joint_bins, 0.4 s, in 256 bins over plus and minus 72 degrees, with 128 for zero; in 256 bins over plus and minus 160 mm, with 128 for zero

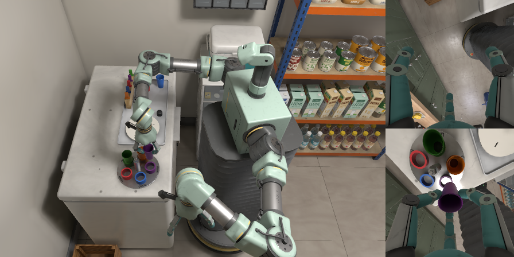R joints 95 18 -94 101 -119 105 32, 462 -26 162, 0 -1 -100, -95 -31 1, 39, tips 0 -26 146, 24 14 146, -26 14 146. L joints 122 72 -99 122 -116 128 -84, 359 363 289, 0 0 -100, 0 -100 0, 142, tips 0 82 147, 71 -41 147, -71 -41 147. Torso joints 411. Base. Camera 456 731 1275, -15 -59 -79, -98 21 3

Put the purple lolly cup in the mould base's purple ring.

122 126 125 126 124 123 130 44 128 128 128 128 128 128 128 128 128 128 128 128 128 128 128 128 255 128 128 128 128 128 128 128 128 128 128 128 128 128
